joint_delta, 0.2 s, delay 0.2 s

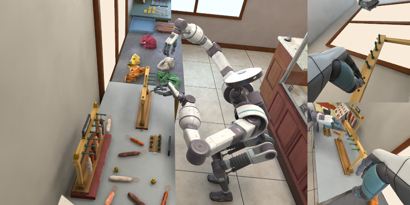R joints -23 107 96 92 115 -90 -19, 657 -454 345, 0 0 -100, 70 72 0, 37, tips 22 29 153, 30 87 155, 6 86 154. L joints 128 43 -88 133 -10 -67 54, 739 -24 257, 96 -1 -27, -20 65 -73, 0, tips 21 -47 152, 24 -70 155, 9 -56 78. Torso joints 276. Base. Camera 758 1468 1332, 0 -78 -62, -100 -6 8

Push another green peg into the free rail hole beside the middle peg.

R501500500500500500500500t500500500i500500500m500500500 L449473475478283483520500t501491497i502510497m500500500 B500500500
